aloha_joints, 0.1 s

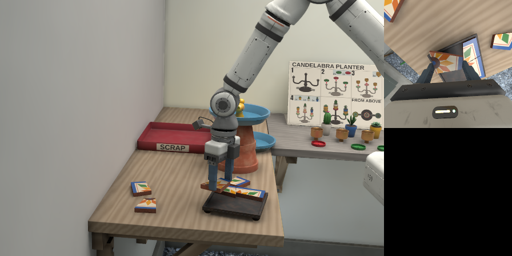R joints 16 42 110 0 28 23, 545 -140 76, 0 0 -100, -63 -78 0, 70. Torso joints 524. Camera 730 1121 597, -8 -96 -28, -100 7 3
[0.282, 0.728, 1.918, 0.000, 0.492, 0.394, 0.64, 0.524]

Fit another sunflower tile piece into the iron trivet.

[0.285, 0.696, 1.994, 0.004, 0.450, 0.719, 0.56, 0.524]
